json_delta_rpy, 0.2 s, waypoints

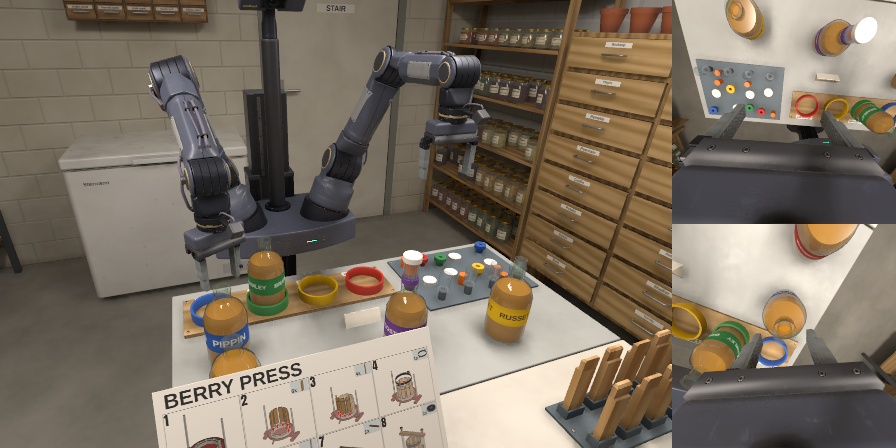R 502 -240 965, 0 0 -100, 47 -88 0, 63. L 483 301 1139, 0 0 -100, 0 -100 0, 110. Base. Camera 1269 -271 1447, -84 32 -43, 34 94 2

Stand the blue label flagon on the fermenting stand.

{"right": {"position": {"x": 0.2, "y": 0.9, "z": -20.0}, "rotation": {"roll": -0.1, "pitch": 0.1, "yaw": -0.8}}, "left": {"position": {"x": 0.1, "y": 0.0, "z": 0.0}}, "base": {"forward": 0.0, "left": 0.3, "turn_left": 0.0}}
